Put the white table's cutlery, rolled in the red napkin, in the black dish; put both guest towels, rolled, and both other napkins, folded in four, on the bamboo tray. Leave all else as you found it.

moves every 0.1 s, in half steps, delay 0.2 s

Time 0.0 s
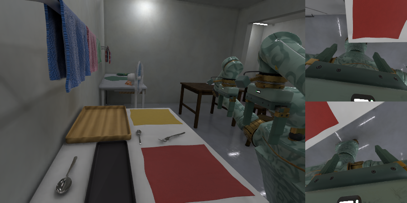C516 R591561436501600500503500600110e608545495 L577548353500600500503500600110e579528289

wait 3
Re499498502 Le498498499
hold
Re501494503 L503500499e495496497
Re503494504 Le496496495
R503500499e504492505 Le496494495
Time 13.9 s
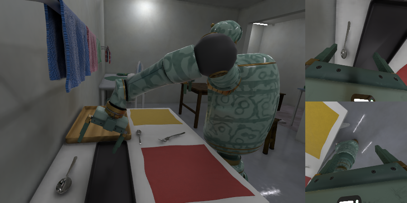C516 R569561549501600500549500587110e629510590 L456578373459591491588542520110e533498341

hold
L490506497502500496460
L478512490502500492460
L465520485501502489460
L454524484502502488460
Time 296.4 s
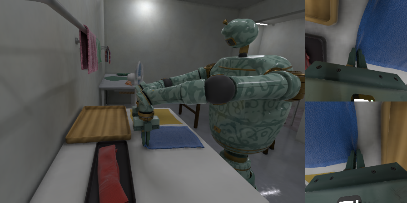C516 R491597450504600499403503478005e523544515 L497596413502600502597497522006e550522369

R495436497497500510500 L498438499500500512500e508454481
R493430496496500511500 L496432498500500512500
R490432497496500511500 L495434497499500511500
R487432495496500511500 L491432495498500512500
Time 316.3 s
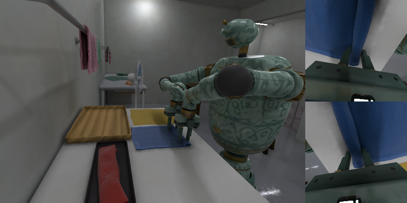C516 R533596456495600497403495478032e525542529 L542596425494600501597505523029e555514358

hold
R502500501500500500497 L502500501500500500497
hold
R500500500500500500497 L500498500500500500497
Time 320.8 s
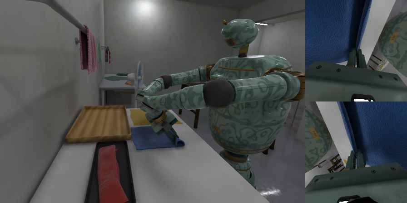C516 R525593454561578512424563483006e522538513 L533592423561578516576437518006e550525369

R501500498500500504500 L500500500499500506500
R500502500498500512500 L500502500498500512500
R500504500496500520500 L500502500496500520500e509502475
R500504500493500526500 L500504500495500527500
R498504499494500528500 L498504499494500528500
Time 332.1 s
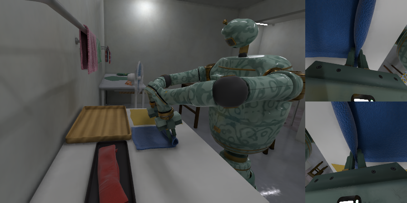C516 R519594455535594506409535479009e522538521 L528593420534594510591465521011e554522362

R498496499503500481500 L498498499503500481500
R498498499503500486500 L500498500502500488500
L500498500501500494500
R502498501
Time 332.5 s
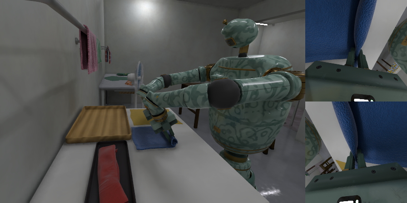C516 R518593455549587509416550481009e522538516 L527593420548587513585450520011e552525366

hold
hold
R504500500499500506500 L504500500499500506500
R508502502498500512500 L509502500497500514500
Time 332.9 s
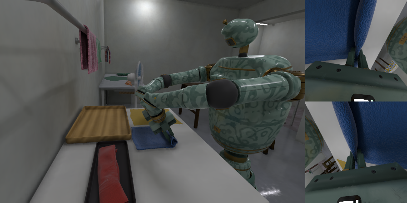C516 R518593455550586510416551481009e522537515 L527593420550586513584449519011e552525366

R514502503496500520500 L512502502495500522500
R518504505495500527500 L514502503495500527500
R518504505493500530500 L516502504494500528500
R517502502493500530500 L519504503493500530500
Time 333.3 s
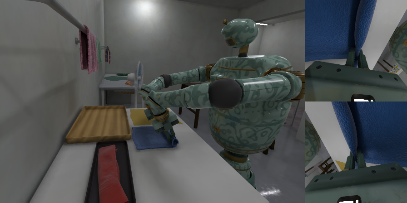C516 R520594456540591507411541480009e522538521 L529593420539592511589460521011e554523361

R517502502493500530500e507512529 L517502502493500530500
R517502502494500528500e509512525 L516500504494500528500e508478486
R514500503496500523500e506506519 L511500504496500523500
R510500503498500517500 L510500503498500517500
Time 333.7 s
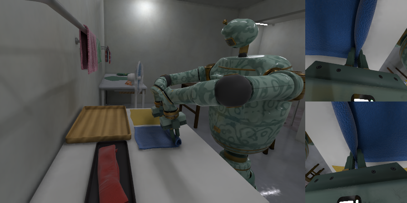C516 R524595457518598502404518478009e524540528 L533594421517598505596482522011e556519356

R506502501498500508500 L506500501498500508500
hold
L500500500
hold
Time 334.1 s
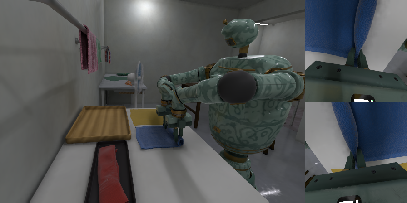C516 R526595457508600500403508478009e524541530 L534594422507600503597493523011e556517356

hold
hold
R500498500499500502540 L500498500499500502540
R500498500499500502540 L500498500499500502540
R502500501500500500540 L502500501500500500529
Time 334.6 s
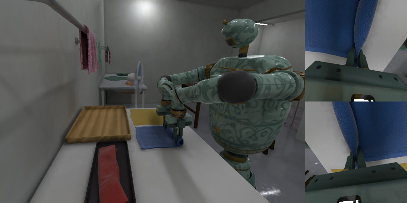C516 R525595457508600500403507478020e524541530 L534594422506600503597493523031e556517356

hold
hold
hold
hold
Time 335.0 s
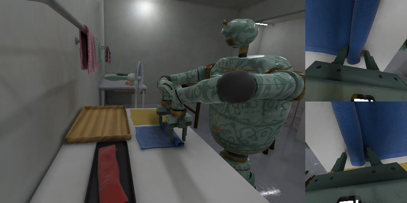C516 R526595457508600500403507478060e524541530 L534594422506600503597493523051e556517356

hold
hold
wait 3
R498482499501500503500 L500484500499500502500
R496466498500500504500 L496468500500500504500
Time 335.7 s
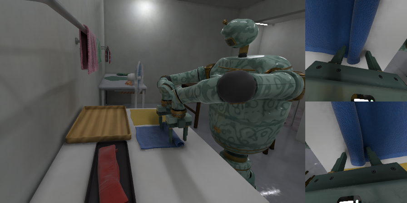C516 R526595457508600500403507478060e524541530 L534594422506600503597493523060e556517356

R487458495500500504500 L486458497500500504500
R472458494500500504500 L473460495498500504500
R456468489498500504500 L455470491498500504500
R445482488 L440482488
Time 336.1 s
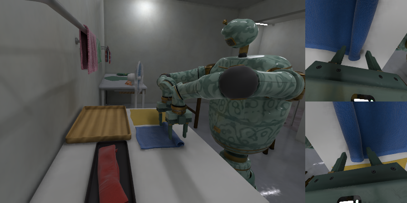C516 R523588456505600500403504478060e523535529 L532588421504600503597496523060e557512356

R437490486499500502500 L433490484
R434494487 L431494485501500503500
R434498487501500503500 L431498485
R434500487 L432502483
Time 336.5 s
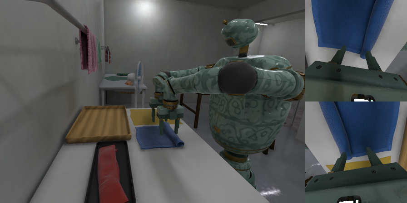C516 R511584453504600499402503478060e521533525 L519584418503600502597497523060e555513358

R432508486 L432510483499500502500
R435516485 L435514485
R449516488 L449516488
R465512492 L464512492
